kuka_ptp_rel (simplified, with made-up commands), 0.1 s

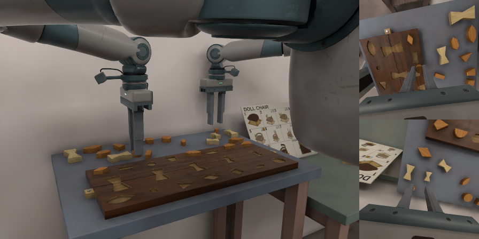R joints 87 24 -97 66 91 -81 36, 749 -182 58, 0 0 -100, -11 99 0, 38. L joints 94 42 -107 113 87 -76 -19, 551 205 63, 0 0 -100, 100 -1 0, 24. Torso joints 642. Base. Camera -144 420 318, 87 -43 -23, -44 -90 0

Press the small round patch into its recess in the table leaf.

R: PTP_REL {A1 -0.22, A2 -0.04, A3 0.20, A4 -0.81, A5 0.03, A6 0.09, A7 -0.38}
L: PTP_REL {A1 -0.10, A2 -0.23, A3 0.09, A4 0.24, A5 -0.12, A6 -0.05, A7 0.49}
L: GRIP(13.4)
